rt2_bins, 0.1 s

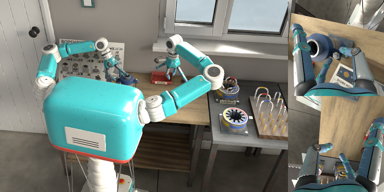R 438 -282 237, 1 1 -100, 92 -38 0, 28, tips 0 -21 124, 96 0 109, 0 21 123, -96 0 108. L 412 30 178, -20 -46 -86, -93 37 2, 30, tips 0 21 123, 92 0 112, 0 -22 123, -94 0 110. Camera -933 -469 1247, 74 18 -65, 25 -97 2

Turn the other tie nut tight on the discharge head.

0 128 128 128 128 128 128 198 128 128 128 128 128 128 128 128 128 128 128 128 128 128 128 128 127 147 200 128 128 128 128 128 128 128 128 128 128 128 128
